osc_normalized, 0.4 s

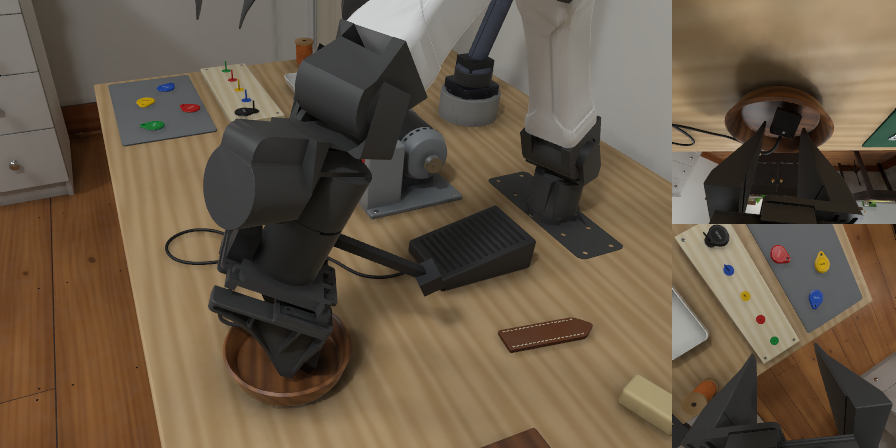R 352 -318 113, 28 18 -94, 92 -34 21, 75. L 467 430 26, 41 -11 -91, 33 94 4, 45. Camera 578 800 439, -31 -75 -58, -93 38 1

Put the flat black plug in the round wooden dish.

[0.000, 0.000, 0.000, 0.000, 0.000, 0.000, -1.00, -0.081, 0.017, 0.159, -0.007, 0.025, -0.001, -0.55]
